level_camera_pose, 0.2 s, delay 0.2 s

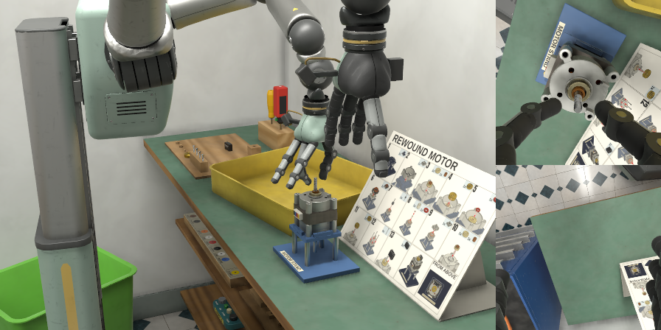R 157 300 931, 0 100 0, -21 0 98, 126, tips 0 -75 145, 23 74 147, 0 74 147, -23 74 147. L 138 512 1409, 0 100 0, 75 0 66, 30, tips 0 25 145, 23 -103 129, 0 -23 146, -23 -102 129. Base. Camera 1528, -1 32 95, 100 3 0
R539575483500600500479500598126t500500500i500500500m500500500r500500500 L534628602500600500575500566030t500500500i500500500m500500500r500500500 B500500500

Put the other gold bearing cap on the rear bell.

L532620611500600500575500566041t500506500m500495500
